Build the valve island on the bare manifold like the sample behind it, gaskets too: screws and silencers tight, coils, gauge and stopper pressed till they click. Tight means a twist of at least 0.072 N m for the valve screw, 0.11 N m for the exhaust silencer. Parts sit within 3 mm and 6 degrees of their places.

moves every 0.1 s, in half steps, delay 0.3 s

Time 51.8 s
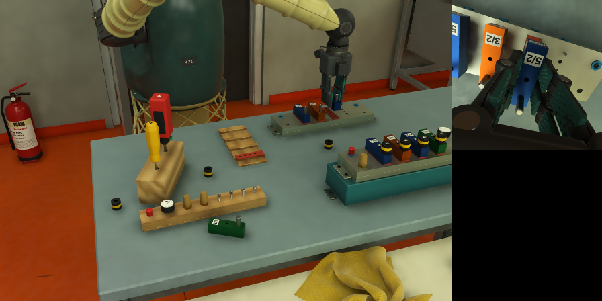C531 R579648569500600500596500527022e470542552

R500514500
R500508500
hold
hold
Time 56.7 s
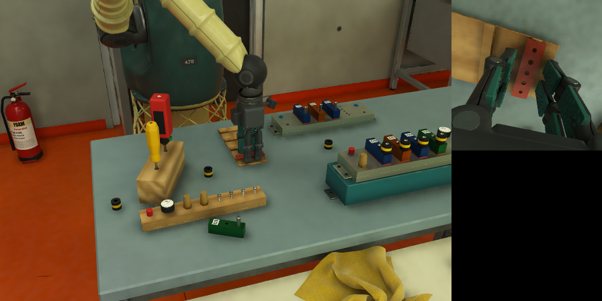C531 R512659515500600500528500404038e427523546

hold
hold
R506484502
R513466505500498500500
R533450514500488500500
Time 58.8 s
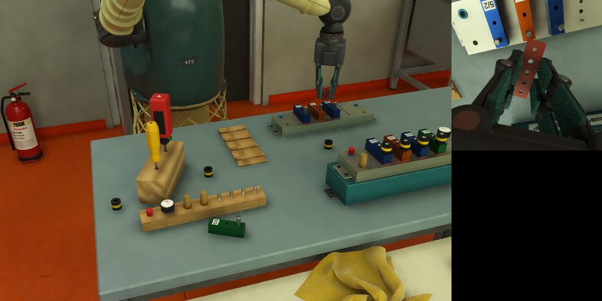C531 R574630553499600500599501486021e460532553

R557542562501464498500
R541554547499470497500
R525556530499478497500
R509546515500488500500
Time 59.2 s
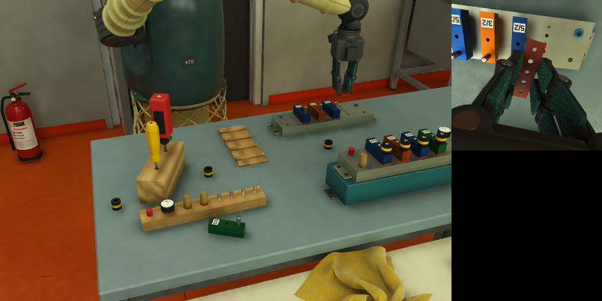C531 R588636568499600500599501517021e474540557

R502532505
R501518503
hold
hold
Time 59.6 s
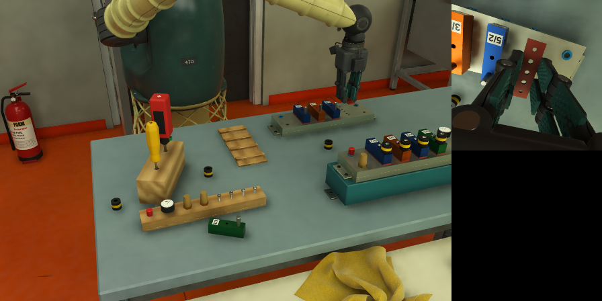C531 R591646572500600500596500527021e479547556

hold
R500510500500498500500e503500503
R500522500
R500530500
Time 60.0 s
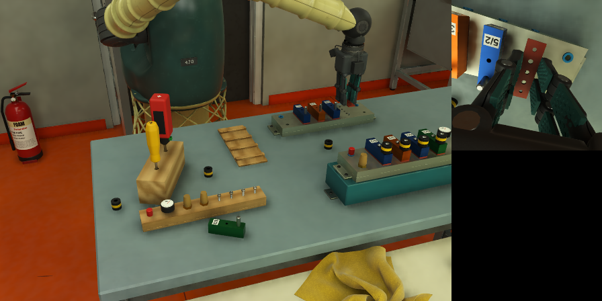C531 R591647572500600500596500527021e479547556

R499530497
R498524499
R500514500
R500508500
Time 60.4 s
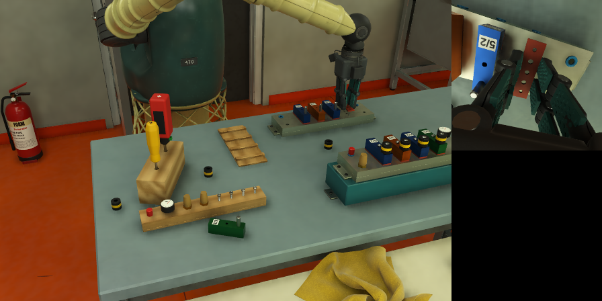C531 R591653572500600500596500528021e481549556

R500506500
hold
hold
hold
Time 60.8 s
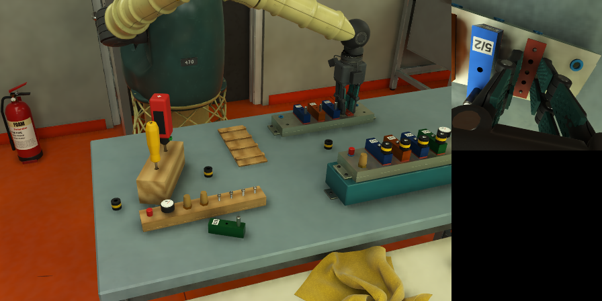C531 R591655572500600500596500528021e481551556

R500500500500500500510
R500500500500500500509
hold
hold
R500490500
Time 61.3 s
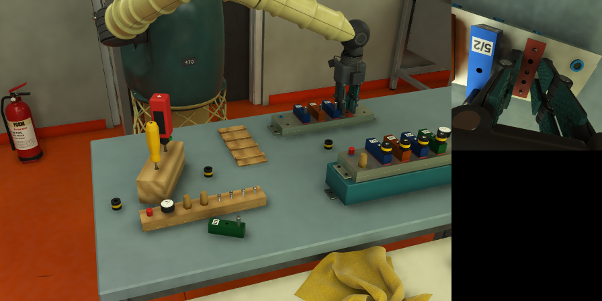C531 R591655572500600500596500528031e481551556

R500470500
R495444496500502500500e484470507
R490420487500504500500e474458506
R476418469500518500512e460452499
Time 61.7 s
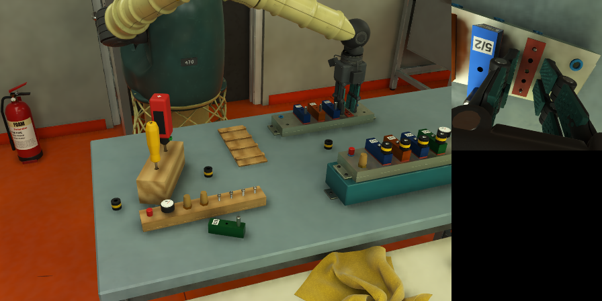C531 R591652572500600500596500528030e481550556

R460430445500544500500e448448494
R445444428500566500500e442446494
R441456422502576501500e442450498
R443466423502580501500e449454503
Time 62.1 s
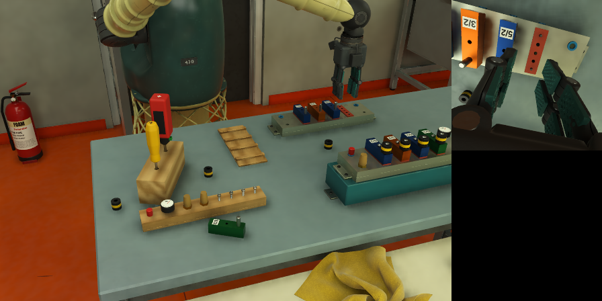C531 R586636565500600500599500512043e472539556

R448476427500578500500e452472491
R449480429499578502500e450486479
R448484431499580502500e457482489
R451488435500580500500e466472503
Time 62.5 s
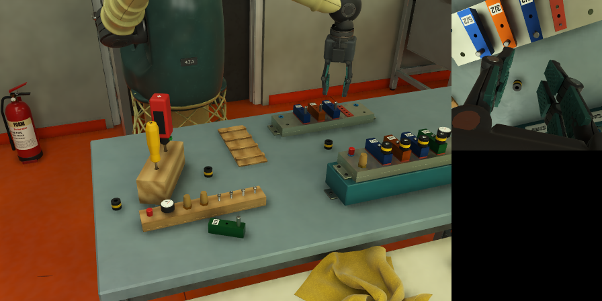C531 R574629549501600500590500455042e461530555

R454490438500578500500
R454492438500578500500e467490491
R454494438500580500500e468494489
R454498438499580502500e476486501
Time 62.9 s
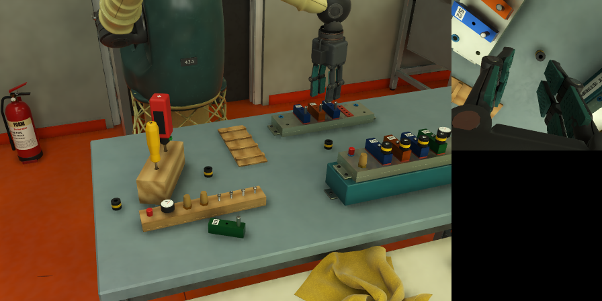C531 R564626535500600500549500413042e452525554

R457496441499580502500e473494491
R460498445500578500500e472498489
R456502439500578500500e469506481
R455502441500580500500e472502484
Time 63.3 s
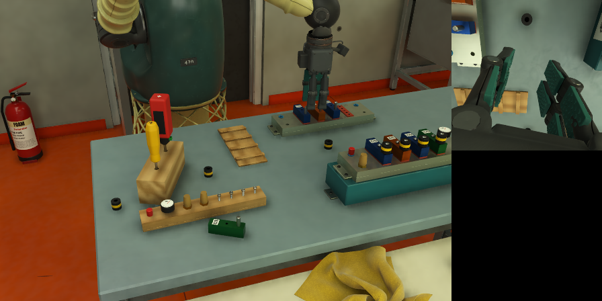C531 R554625521500600500491500400042e446524552

R456504443500580500500e475502488
R459504447499578502500e477506486
R458506444499580502500e475510481
R457508441500580500500e475510481
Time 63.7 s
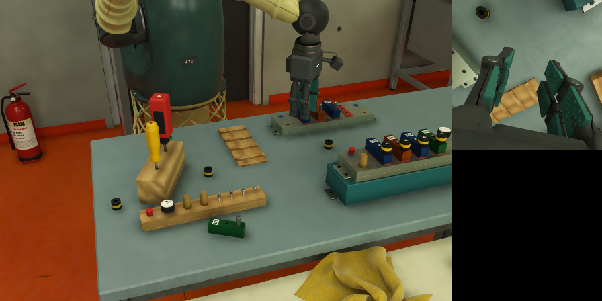C531 R545625508501600500437501422042e439524549

R457510441500578500500e481506488
R457510441500580500500e478512485
R458512444499578502500e480512485
R455514441499580502500e474520479
